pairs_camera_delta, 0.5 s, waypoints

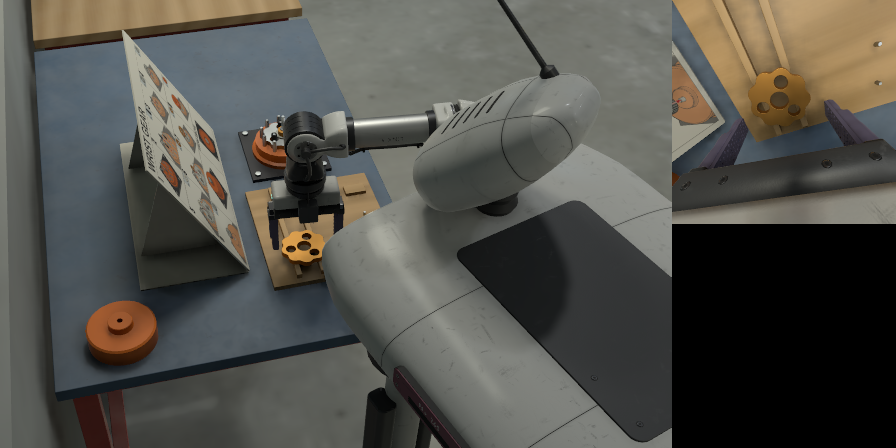R -52 25 1652, -1 73 68, 99 -10 11, 98. Base. Camera 1208, 2 -73 -68

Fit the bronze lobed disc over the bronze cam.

position x=-3 y=+18 z=+18
